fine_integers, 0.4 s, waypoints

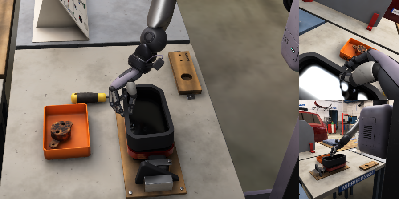R 516 -35 102, -8 51 -86, 99 -4 -11, 5, tips 13 29 105, 19 46 106, 4 47 105, -9 36 47. Base. Camera 665 871 969, -17 -73 -67, -98 18 6
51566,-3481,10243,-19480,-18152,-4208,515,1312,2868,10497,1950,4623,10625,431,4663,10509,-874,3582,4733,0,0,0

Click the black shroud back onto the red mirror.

51675,-3468,9659,-19468,-18188,-4261,0,1612,5168,9597,1775,3373,10118,501,3830,10080,-872,3585,4725,-62,1,-2
